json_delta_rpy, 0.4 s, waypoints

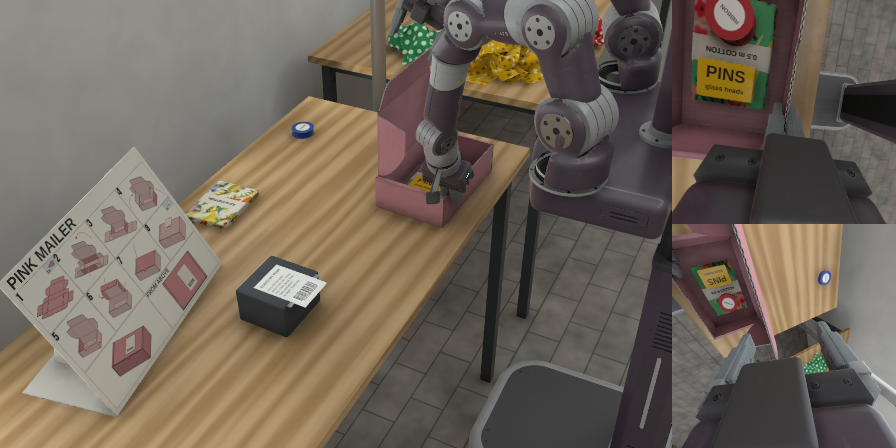R 482 -104 336, 38 -9 -92, 92 -6 39, 90. L 333 10 49, -3 -41 -91, -100 7 -1, 7. Base. Camera -195 1378 1076, 42 -68 -60, -87 -49 -5

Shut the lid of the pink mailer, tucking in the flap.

{"right": {"position": {"x": 37.0, "y": 0.0, "z": 7.1}, "rotation": {"roll": 4.5, "pitch": 8.6, "yaw": 2.1}}, "left": {"position": {"x": -0.3, "y": -0.1, "z": -1.6}, "rotation": {"roll": 0.2, "pitch": 0.2, "yaw": -0.3}, "grip": 0.00}, "base": {"forward": -0.1, "left": -0.3, "turn_left": 0.0}}
